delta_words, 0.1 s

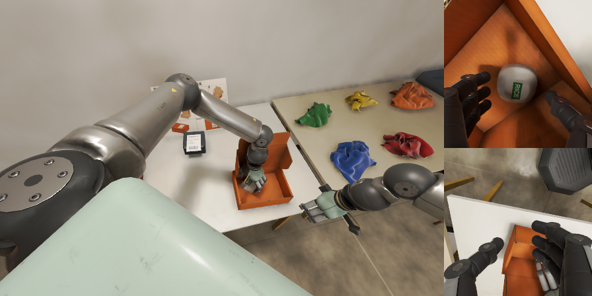R 334 617 195, -10 98 18, -87 0 -50, 40, tips 0 -30 145, 23 28 147, 0 28 147, -23 28 147. L 130 724 351, 1 100 0, -80 1 60, 78, tips 0 49 145, 23 -47 147, 0 -47 147, -23 -47 147. Base. Head 32 53. Camera 782, 0 80 60, 100 0 0

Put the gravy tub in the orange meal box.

R right 0 open 1t500500500i500500500m500500500r500500500 L right 1 up 41 near 3 tipaway 0 close 1t500501501i500500500m500500500r500500500
